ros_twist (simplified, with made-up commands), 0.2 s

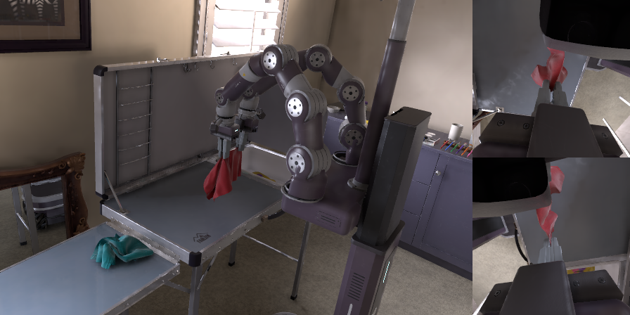R 435 -22 1007, 0 14 -99, 100 -1 0, 2. L 435 85 1008, 0 -9 -100, -100 0 0, 10. Base. Camera -379 1268 1580, 50 -78 -37, -81 -57 11

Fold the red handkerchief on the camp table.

right_twist: {linear: {x: 0.000, y: 0.003, z: 0.000}, angular: {x: 0.00, y: 0.00, z: 0.00}}
right_gripper: {position: 0.000}
left_twist: {linear: {x: 0.000, y: 0.003, z: 0.000}, angular: {x: 0.00, y: 0.00, z: 0.00}}
left_gripper: {position: 0.005}
cmd_vel: {linear: {x: 0.000, y: -0.002}, angular: {z: 0.00}}
